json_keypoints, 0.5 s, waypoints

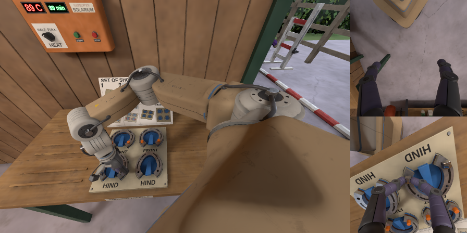R 387 -121 55, 0 0 -100, 98 18 0, 9, tips 0 -14 146, 0 11 146. L 307 315 96, 0 0 -100, -63 77 0, 126, tips 0 74 147, 0 -73 147. Base. Head -56 44. Camera 65 -67 611, 40 -60 -70, -83 -56 0
{"right": {"points": [387.1, -120.7, 175.3, 372.7, -123.4, 55.3, 401.0, -118.2, 55.3], "thumb": [0.0, -14.2, 145.7], "index": [0.0, 11.2, 145.9]}, "left": {"points": [306.4, 314.5, 216.2, 260.5, 371.1, 96.1, 353.1, 258.1, 96.3], "thumb": [0.0, 74.1, 146.5], "index": [0.0, -73.0, 146.8]}, "base": [0.0, 0.0, 0.000], "head": [-0.982, 0.772]}

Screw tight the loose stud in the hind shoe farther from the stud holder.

{"right": {"points": [387.6, -120.3, 175.9, 370.5, -122.8, 55.9, 403.9, -118.3, 55.8], "thumb": [0.0, -17.5, 145.9], "index": [0.0, 14.7, 146.3]}, "left": {"points": [306.3, 314.4, 216.3, 260.4, 371.0, 96.2, 353.0, 258.0, 96.4], "thumb": [0.0, 74.0, 146.6], "index": [0.0, -72.6, 146.9]}, "base": [-0.1, -0.2, 0.000]}
